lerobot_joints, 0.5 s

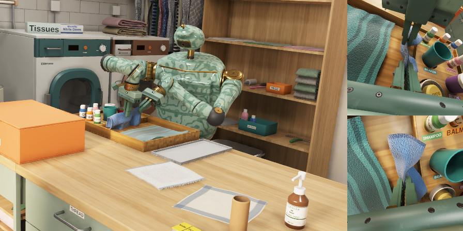R joints 116 24 -98 78 -123 123 -145, 575 -160 83, -7 -15 -99, -41 -90 16, 5. L joints 75 1 -70 114 54 -114 108, 495 -128 92, 71 -42 -56, -39 -90 17, 6. Torso joints 226. Base. Camera 2406 607 545, -93 -28 -22, -30 95 8
{"right_j1.pos": 115.5, "right_j2.pos": 24.1, "right_j3.pos": -97.6, "right_j4.pos": 77.8, "right_j5.pos": -123.0, "right_j6.pos": 122.8, "right_j7.pos": -144.9, "right_grip.pos": 4, "left_j1.pos": 74.7, "left_j2.pos": 0.5, "left_j3.pos": -70.1, "left_j4.pos": 114.4, "left_j5.pos": 54.4, "left_j6.pos": -113.8, "left_j7.pos": 107.7, "left_grip.pos": 5, "t1.pos": 226.0, "forward.pos": 0.0, "left.pos": 0.0, "turn_left.pos": 0.0}

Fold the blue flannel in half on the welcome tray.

{"right_j1.pos": 115.2, "right_j2.pos": 13.1, "right_j3.pos": -104.3, "right_j4.pos": 69.0, "right_j5.pos": -124.1, "right_j6.pos": 126.9, "right_j7.pos": -146.6, "right_grip.pos": 4, "left_j1.pos": 69.1, "left_j2.pos": 9.5, "left_j3.pos": -68.7, "left_j4.pos": 120.8, "left_j5.pos": 49.1, "left_j6.pos": -102.3, "left_j7.pos": 106.6, "left_grip.pos": 6, "t1.pos": 226.1, "forward.pos": -0.1, "left.pos": 0.0, "turn_left.pos": 0.0}
